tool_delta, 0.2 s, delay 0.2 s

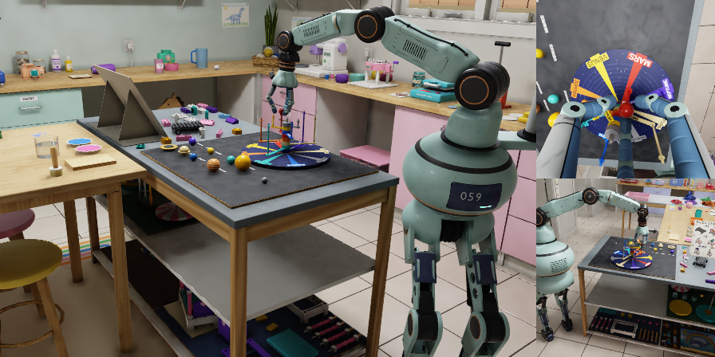R 60 407 1897, -10 100 -1, 99 10 6, 31, tips 0 -23 147, 20 12 147, -20 11 147. Base. Camera 1331, 1 34 94, 100 -2 0

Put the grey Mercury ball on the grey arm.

R492498471500500500499t500500500i501501500m499501500
